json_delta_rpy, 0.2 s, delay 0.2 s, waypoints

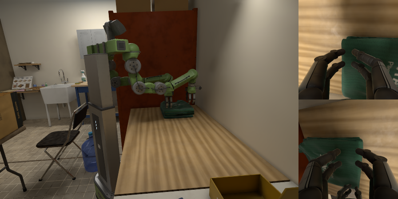R 571 -368 155, 16 20 -97, -59 -76 -26, 37, tips 18 -26 147, 18 26 147, -18 26 147, -18 -26 147. L 411 -251 115, -9 -11 -99, 61 78 -14, 15, tips 18 16 147, 18 -15 146, -18 -16 146, -18 16 146. Base. Camera -583 -1180 533, 62 75 -25, 76 -65 -5

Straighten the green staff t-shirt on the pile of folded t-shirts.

{"right": {"position": {"x": 2.6, "y": -7.5, "z": 23.3}, "rotation": {"roll": 0.9, "pitch": -0.3, "yaw": 0.0}, "grip": 0.41, "thumb": {"thumb_x": 0.0, "thumb_y": -5.5, "thumb_z": 0.0}, "index": {"index_x": 0.0, "index_y": 6.8, "index_z": 0.0}, "middle": {"middle_x": 0.0, "middle_y": 6.9, "middle_z": 0.0}, "ring": {"ring_x": 0.0, "ring_y": -6.9, "ring_z": 0.0}}, "left": {"position": {"x": 16.5, "y": -10.9, "z": 3.9}, "rotation": {"roll": -0.6, "pitch": 0.4, "yaw": 0.0}, "thumb": {"thumb_x": 0.0, "thumb_y": 0.1, "thumb_z": 0.0}, "index": {"index_x": 0.0, "index_y": -0.2, "index_z": 0.5}, "middle": {"middle_x": 0.0, "middle_y": -0.3, "middle_z": 0.3}, "ring": {"ring_x": 0.0, "ring_y": 0.1, "ring_z": 0.0}}, "base": {"forward": -0.1, "left": 0.1, "turn_left": 0.0}}
